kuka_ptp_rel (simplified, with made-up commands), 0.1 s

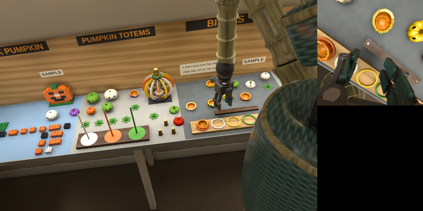R joints 142 18 -27 135 47 -5 -44, 436 -461 93, 0 0 -100, -57 -82 0, 56. Torso joints 688. Base. Camera 110 546 1054, 44 -60 -67, -86 -50 -12

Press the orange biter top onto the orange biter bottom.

PTP_REL {A1 1.29, A2 2.16, A3 -2.68, A4 0.28, A5 -1.47, A6 0.48, A7 -1.84}
